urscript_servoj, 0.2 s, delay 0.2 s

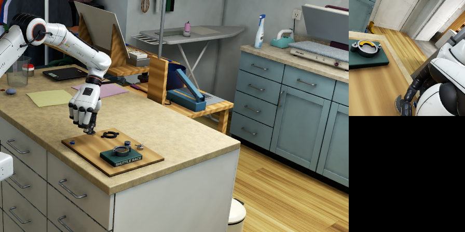R joints 7 48 74 -54 119 123, 574 -135 52, -6 -2 -100, -97 -24 7, 0, tips 24 55 154, 26 77 157, 9 62 94, -14 59 84, -31 58 76. Torso joints 550. Base. Camera -927 -1169 862, 85 38 -36, 44 -89 10
servoj([0.1181, 0.8332, 1.2977, -0.9411, 2.0745, 2.1412])
rq_move(255)
set_thumb([0.024, 0.055, 0.154])
set_index([0.026, 0.077, 0.157])
set_middle([0.009, 0.062, 0.094])
set_ring([-0.014, 0.059, 0.084])
set_little([-0.031, 0.058, 0.076])
set_torso([0.550])
set_base([0.000, 0.000, 0.0000])

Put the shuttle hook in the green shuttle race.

servoj([0.1176, 0.7235, 1.4662, -1.0301, 1.8704, 2.0335])
set_thumb([0.024, 0.057, 0.153])
set_index([0.027, 0.075, 0.155])
set_ring([-0.015, 0.059, 0.084])
set_little([-0.030, 0.058, 0.076])
